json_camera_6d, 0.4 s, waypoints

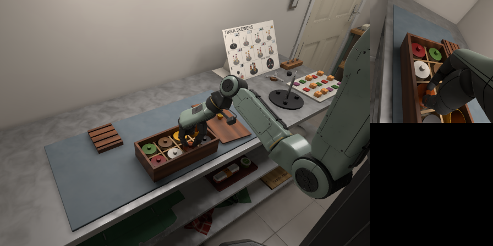R 21 72 891, -5 77 64, -100 -4 -2, 4, tips 19 40 148, 21 72 150, 8 54 76, -14 52 67. Base. Camera 704, 5 -77 -64
{"arm": {"position": [0.021, 0.072, 0.891], "rotation": [-0.010, 0.637, -0.771, -0.999, -0.044, -0.023], "gripper": 0.004, "thumb": [0.019, 0.040, 0.148], "index": [0.021, 0.072, 0.150], "middle": [0.008, 0.054, 0.076], "ring": [-0.014, 0.052, 0.067]}, "base": [0.000, 0.000, 0.000]}

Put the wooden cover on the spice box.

{"arm": {"position": [0.021, 0.058, 0.879], "rotation": [-0.022, 0.637, -0.771, -0.998, -0.054, -0.016], "gripper": 0.005, "thumb": [0.020, 0.040, 0.148], "index": [0.022, 0.073, 0.149], "middle": [0.008, 0.054, 0.078], "ring": [-0.014, 0.051, 0.069]}, "base": [0.000, 0.000, 0.001]}
